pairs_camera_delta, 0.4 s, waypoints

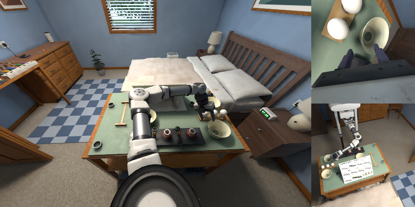R 344 99 686, 41 84 35, 65 0 -76, 62. Base. Head 0 45. Camera 658, 0 -71 -71

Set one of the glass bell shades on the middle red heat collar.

position x=+17 y=+36 z=+17 rotation rx=+0.0 ry=+0.3 rz=+0.3 grip=-17 | base forward=+0 left=+0 turn_left=+0.0
